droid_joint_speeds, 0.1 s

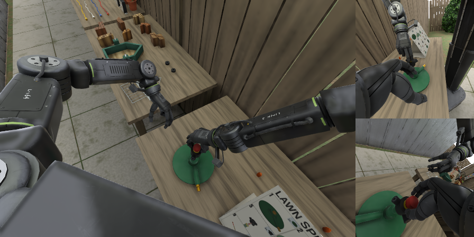R joints 97 11 -140 110 16 -18 82, 383 38 188, 0 0 -100, 26 97 0, 35, tips 13 16 104, 20 63 105, 6 63 105, -9 34 54, -18 33 47. L joints 74 47 -102 77 132 -76 -68, 420 209 225, -51 4 -86, 8 100 0, 53, tips 13 -6 105, 20 -72 105, 5 -72 105, -8 -34 55, -18 -33 50. Torso joints 910. Base. Camera 122 25 768, 52 18 -83, 33 -94 0

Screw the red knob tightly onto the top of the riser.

[-0.01, -0.41, -0.19, -0.84, -0.87, 1.77, -0.45, 0.56, 0.000, 0.000, 0.000, 0.000, 0.000, 0.000, 0.000, 0.000, 0.000, 0.000, 0.000, 0.000, 0.005, 0.002, 0.011, -0.04, -0.02, 0.00, -0.04, 0.00, 0.02, -0.03, 0.34, 0.000, 0.000, 0.000, 0.000, 0.000, 0.000, 0.000, 0.000, 0.000, 0.000, 0.000, 0.000, 0.000, 0.000, 0.000, 0.019, 0.000, 0.000, 0.00]
